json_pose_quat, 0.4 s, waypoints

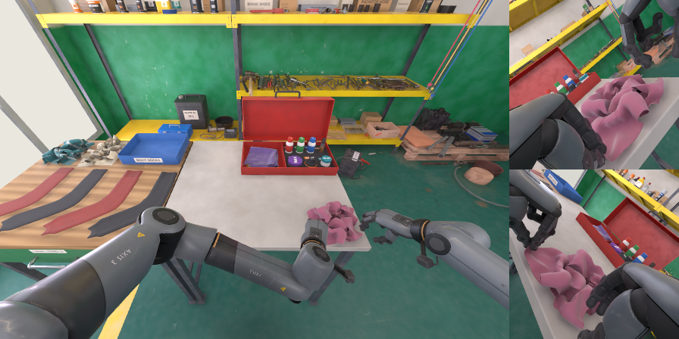R 459 -384 885, 16 8 -98, 84 50 18, 30, tips 17 24 123, 26 70 125, 6 70 124, -13 40 67. L 457 -208 857, 30 -13 -94, -90 30 -33, 0, tips 15 -37 122, 23 -45 123, 6 -43 122, -14 -43 57. Base. Head 0 42. Camera 134 0 1461, 74 0 -67, 0 -100 0
{"right": {"position": [0.459, -0.384, 0.885], "rotation": [0.050, 0.492, 0.866, 0.076], "gripper": 0.030, "thumb": [0.017, 0.024, 0.123], "index": [0.026, 0.070, 0.125], "middle": [0.006, 0.070, 0.124], "ring": [-0.013, 0.040, 0.067]}, "left": {"position": [0.457, -0.208, 0.857], "rotation": [0.084, -0.573, 0.803, -0.144], "gripper": 0.000, "thumb": [0.015, -0.037, 0.122], "index": [0.023, -0.045, 0.123], "middle": [0.006, -0.043, 0.122], "ring": [-0.014, -0.043, 0.057]}, "base": [0.000, 0.000, 0.000], "head": [0.001, 0.734]}

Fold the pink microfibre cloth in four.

{"right": {"position": [0.464, -0.379, 0.885], "rotation": [0.026, 0.484, 0.874, 0.035], "thumb": [0.017, 0.023, 0.123], "index": [0.026, 0.069, 0.124]}, "left": {"position": [0.456, -0.196, 0.860], "rotation": [0.056, -0.500, 0.858, -0.103], "thumb": [0.021, -0.066, 0.108], "index": [0.022, -0.030, 0.115], "middle": [0.006, -0.031, 0.114]}, "head": [-0.001, 0.734]}
